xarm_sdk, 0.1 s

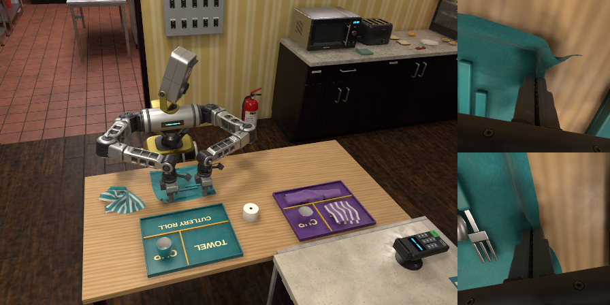R 469 -79 13, 1 0 -100, 100 1 1, 2. L 465 82 13, 0 0 -100, 100 0 0, 2. Base. Camera 1707 -229 1178, -77 26 -58, 29 95 4
right.set_servo_cartesian([468.8, -79.1, 13.2, 179.4, -0.1, 90.4])
right.set_gripper_position(14)
left.set_servo_cartesian([465.0, 82.5, 13.2, -180.0, 0.2, 89.8])
left.set_gripper_position(14)
base.move(0.0, 0.0, 0.0)

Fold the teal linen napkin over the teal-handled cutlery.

right.set_servo_cartesian([467.3, -79.0, 13.2, 179.1, 0.3, 90.4])
right.set_gripper_position(22)
left.set_servo_cartesian([463.5, 82.4, 13.2, -180.3, -0.2, 89.8])
left.set_gripper_position(22)
